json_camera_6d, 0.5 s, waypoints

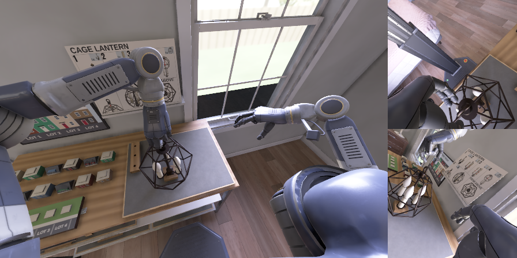R 221 7 525, -32 53 78, -86 -51 0, 93, tips 15 -7 124, 24 101 126, 7 101 126, -10 40 66, -22 39 60. L -128 23 462, -4 38 93, -9 -92 37, 31, tips 15 -24 125, 24 -70 125, 6 -70 125, -10 -40 65, -22 -39 59. Base. Camera 706, 0 -68 -74
{"right": {"position": [0.221, 0.007, 0.525], "rotation": [-0.399, 0.675, -0.621, -0.861, -0.509, 0.000], "gripper": 0.093, "thumb": [0.015, -0.007, 0.124], "index": [0.024, 0.101, 0.126], "middle": [0.007, 0.101, 0.126], "ring": [-0.010, 0.040, 0.066], "little": [-0.022, 0.039, 0.060]}, "left": {"position": [-0.128, 0.023, 0.462], "rotation": [-0.996, 0.066, -0.065, -0.085, -0.924, 0.372], "gripper": 0.031, "thumb": [0.015, -0.024, 0.125], "index": [0.024, -0.070, 0.125], "middle": [0.006, -0.070, 0.125], "ring": [-0.010, -0.040, 0.065], "little": [-0.022, -0.039, 0.059]}, "base": [0.000, 0.000, 0.000]}

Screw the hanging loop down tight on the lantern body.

{"right": {"position": [0.221, 0.007, 0.525], "rotation": [-0.399, 0.675, -0.621, -0.861, -0.509, 0.000], "gripper": 0.093, "thumb": [0.015, -0.007, 0.124], "index": [0.024, 0.101, 0.126], "middle": [0.007, 0.101, 0.126], "ring": [-0.010, 0.040, 0.066], "little": [-0.021, 0.039, 0.060]}, "left": {"position": [-0.233, 0.050, 0.424], "rotation": [-0.784, 0.462, -0.414, -0.611, -0.692, 0.385], "gripper": 0.060, "thumb": [0.015, -0.010, 0.125], "index": [0.024, -0.084, 0.125], "middle": [0.006, -0.085, 0.125], "ring": [-0.010, -0.040, 0.066], "little": [-0.021, -0.039, 0.059]}, "base": [0.000, 0.000, 0.000]}
